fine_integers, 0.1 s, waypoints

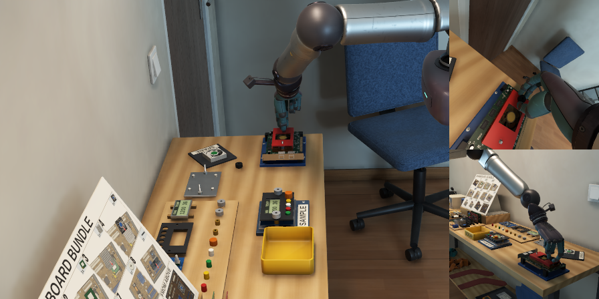R 507 -252 884, 0 1 -100, 13 -99 -1, 14, tips 15 33 124, 24 61 125, 6 61 124, -10 43 56, -22 42 51. Base. Camera 334 1633 1756, 16 -88 -44, -99 -14 -8
50711,-25222,88384,-31289,-1964,0,1354,1539,3260,12399,2416,6114,12478,578,6114,12437,-1048,4258,5577,-2197,4173,5092,0,0,0

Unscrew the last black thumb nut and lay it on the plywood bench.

50682,-25214,88417,-31306,1728,4,2570,1539,2461,12399,2416,6914,12478,578,6914,12437,-1048,4058,5777,-2127,4088,5181,-10,10,-4
